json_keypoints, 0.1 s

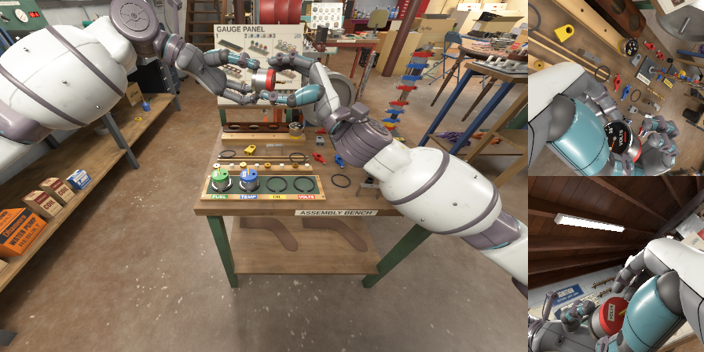R 751 -18 305, 26 96 2, 83 -23 51, 67, tips 22 14 153, 30 102 154, 5 102 155. L 764 25 303, -26 -96 0, -41 11 90, 49, tips 22 -22 153, 31 -91 154, 6 -92 155. Base. Head 0 43. Camera 262 0 448, 73 0 -68, 0 -100 0
{"right": {"points": [719.3, -133.3, 302.6, 714.6, -7.3, 282.3, 786.8, -27.7, 327.1], "thumb": [21.6, 14.0, 153.1], "index": [30.0, 101.8, 154.3], "middle": [5.5, 101.9, 154.7]}, "left": {"points": [795.1, 140.6, 302.9, 749.3, 28.6, 333.9, 777.9, 21.0, 271.4], "thumb": [21.8, -22.3, 153.2], "index": [30.7, -91.3, 154.5], "middle": [5.7, -92.4, 154.6]}, "base": [0.0, 0.0, 0.000], "head": [0.001, 0.750]}

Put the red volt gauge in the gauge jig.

{"right": {"points": [719.3, -133.2, 302.5, 718.7, -8.4, 284.7, 782.7, -26.5, 324.4], "thumb": [21.5, 18.8, 153.1], "index": [30.0, 96.9, 154.3], "middle": [5.5, 96.7, 154.7]}, "left": {"points": [795.1, 140.7, 303.0, 752.4, 28.0, 327.4, 774.8, 21.9, 278.4], "thumb": [24.0, -44.3, 149.2], "index": [29.9, -77.1, 151.6], "middle": [6.2, -83.9, 152.6]}, "base": [0.2, -0.1, 0.000]}
